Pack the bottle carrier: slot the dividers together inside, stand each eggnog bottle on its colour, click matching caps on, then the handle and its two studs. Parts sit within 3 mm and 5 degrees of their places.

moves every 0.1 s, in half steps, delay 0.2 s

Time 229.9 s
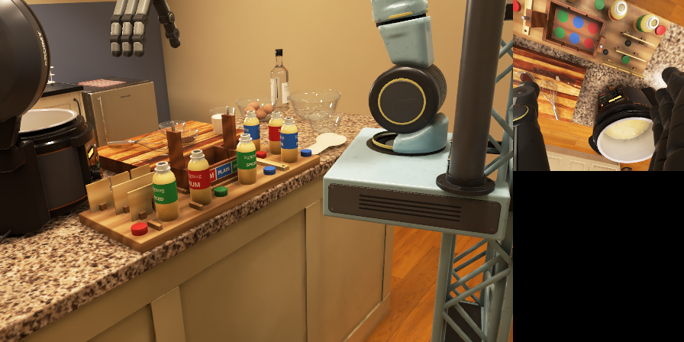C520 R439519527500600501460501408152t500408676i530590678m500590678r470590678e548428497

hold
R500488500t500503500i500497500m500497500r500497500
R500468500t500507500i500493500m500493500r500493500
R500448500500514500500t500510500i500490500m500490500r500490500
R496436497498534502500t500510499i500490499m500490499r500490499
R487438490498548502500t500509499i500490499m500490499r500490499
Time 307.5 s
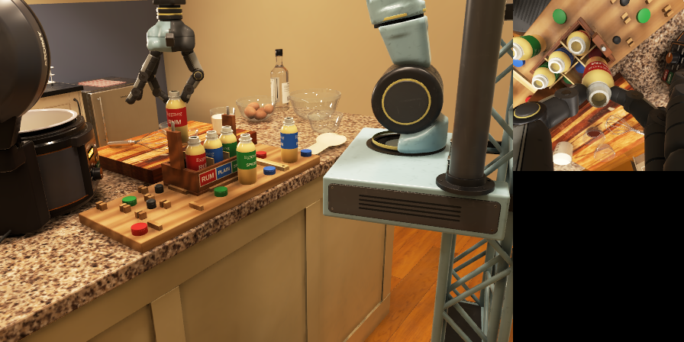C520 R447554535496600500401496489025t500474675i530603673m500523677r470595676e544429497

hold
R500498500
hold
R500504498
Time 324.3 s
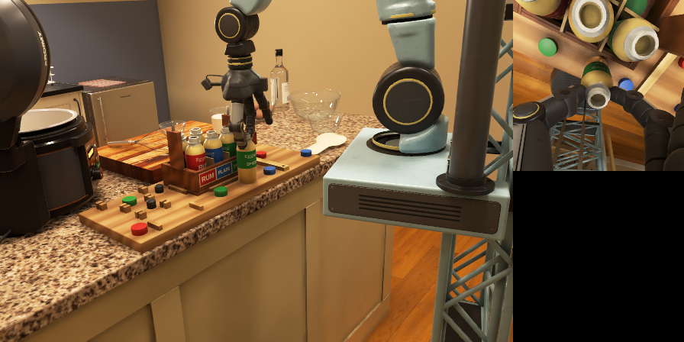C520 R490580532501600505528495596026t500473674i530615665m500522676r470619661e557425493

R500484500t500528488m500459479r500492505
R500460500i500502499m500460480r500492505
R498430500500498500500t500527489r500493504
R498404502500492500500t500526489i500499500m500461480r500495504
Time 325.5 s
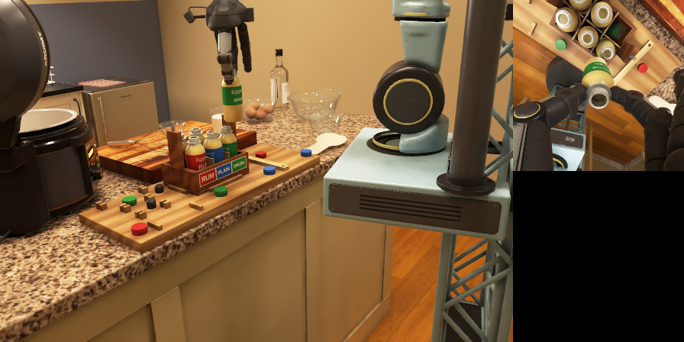C520 R481538541501600505509495599026t500474675i530603673m500523677r470596675e575424487

R439492565500482500500i500498501
R452550549500482500500t500522491
R473594528500486500500
R490610511502490500500
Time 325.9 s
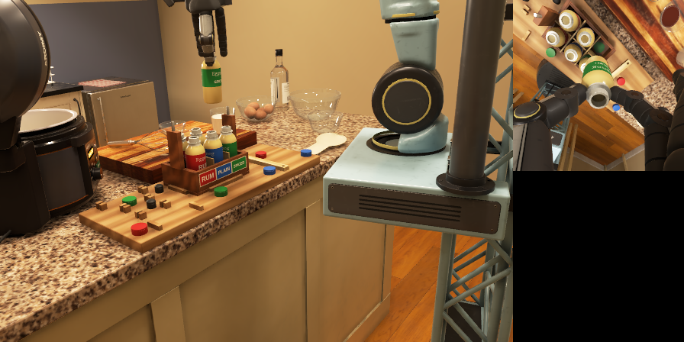C520 R468532554500600504496496600026t500474675i530601674m500523677r470595676e562425492

R500602502i500498501m500466484
R502582498502498502500
R502554498
R502524498
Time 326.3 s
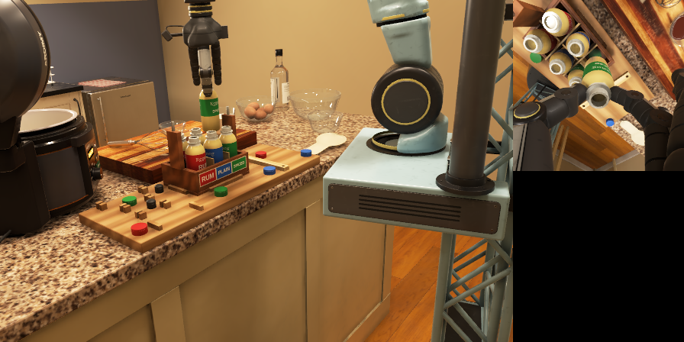C520 R465553556501600504489496599026t500474675i530600674m500523677r470595676e550427498

hold
R502498498
hold
R500504500
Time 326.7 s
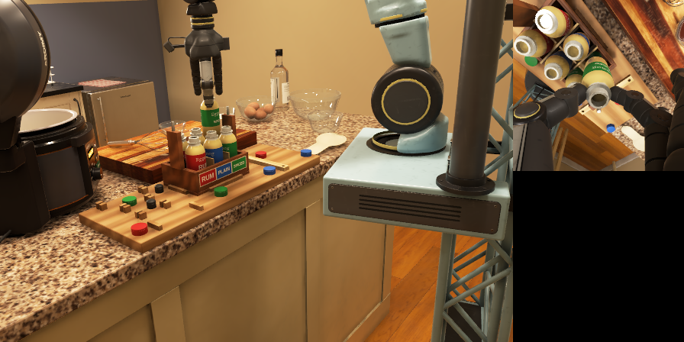C520 R466558556500600504489496599026t500474675i530599675m500523677r470595676e547428499

R500508498
R500516498
R500522498
R502538500
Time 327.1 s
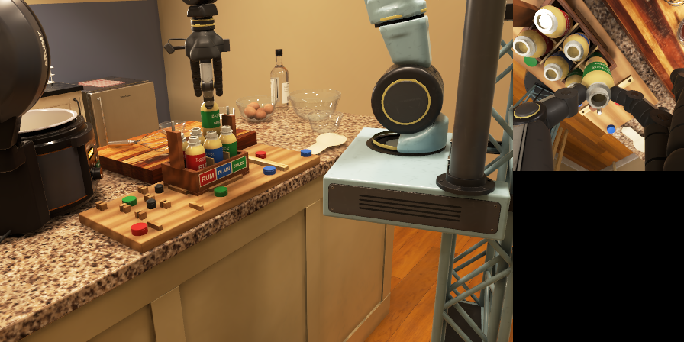C520 R466559556500600504489496599026t500474675i530599675m500523677r470595676e547428499

R502556500
R502568500
R500568500
R500554500
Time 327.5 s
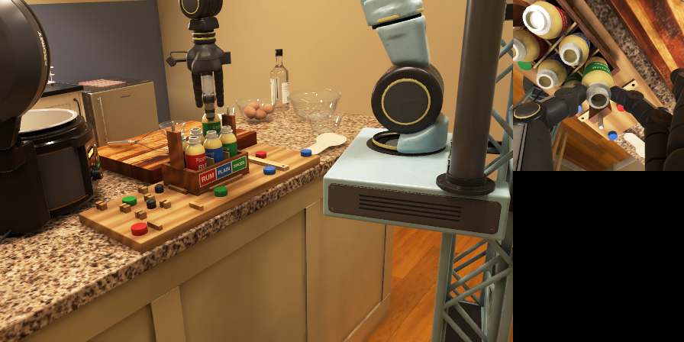C520 R466569556500600504489496599026t500474675i530599675m500523677r470595676e543429501

R500534498
R500516500t500512496m500482493
R500502500t500501500m500499500
Rt500499500m500500501
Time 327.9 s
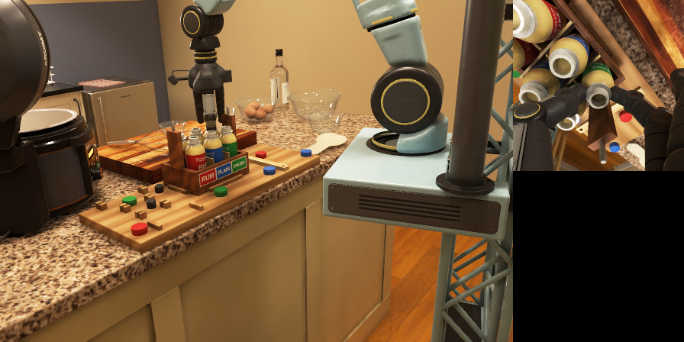C520 R466579556500600504489496599026t500474675i530599675m500523677r470595676e536432504

Rt500499500m500499500
Rt500499500m500500499
Rt500499500m500500499
Rt500495500i500502499m500505500r500502499
Rt500493500i500513492m500507500r500514492
Rt500493501i500515490m500507501r500520489
Rt500497501i500515490m500504501r500518489
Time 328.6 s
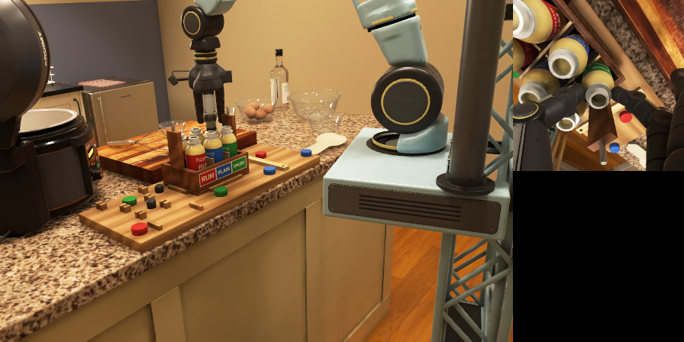C520 R466579556500600504489496599033t500471675i530600675m500527677r470595676e535432504

Ri500514489m500501501r500513491
Ri500511492r500511492
Ri500507494
Rr500505496
